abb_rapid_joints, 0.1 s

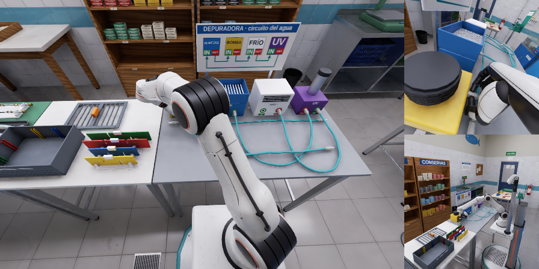R joints -35 40 82 -66 92 124, 658 219 34, 29 -3 -96, -8 -100 1, 1, tips 23 51 154, 27 83 157, 9 64 89, -14 61 79, -31 60 72. Torso joints 478. Base. Head -2 52. Camera 16 155 688, 62 -2 -79, -3 -100 0
MoveAbsJ [-35.0,40.5,81.6,-66.5,91.8,123.9], vmax, fine, tool0;
g_MoveTo 1.3;
Set_thumb [23.2,51.2,153.9];
Set_index [26.6,83.2,157.2];
Set_middle [9.4,64.3,88.8];
Set_ring [-14.3,61.3,79.3];
Set_little [-31.3,59.7,71.9];
Set_torso [478.4];
Set_base [0.0,0.0,0.0];
Set_head [-2.0,51.9];

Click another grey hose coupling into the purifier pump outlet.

MoveAbsJ [-34.3,43.3,76.4,-66.9,96.3,122.3], vmax, fine, tool0;
g_MoveTo 0.0;
Set_thumb [29.2,73.6,141.9];
Set_index [30.1,58.9,142.8];
Set_middle [9.4,63.9,89.2];
Set_ring [-14.6,61.9,79.5];
Set_little [-30.3,59.3,72.4];
Set_head [-1.9,52.0];
